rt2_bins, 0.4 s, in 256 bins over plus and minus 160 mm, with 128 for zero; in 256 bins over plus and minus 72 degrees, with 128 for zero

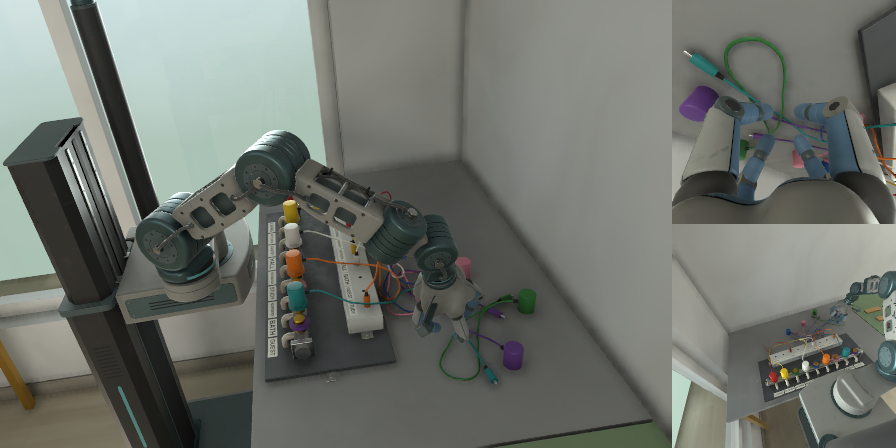R 560 -270 54, 23 30 -93, -17 95 27, 46, tips 0 -32 157, 32 0 157, 0 33 157, -32 0 157. Base. Camera 291 -1046 782, 7 85 -52, 98 -14 -10

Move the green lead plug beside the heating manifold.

0 128 127 108 128 128 128 222 128 133 128 122 128 127 128 123 127 135 128 127 128 128 128
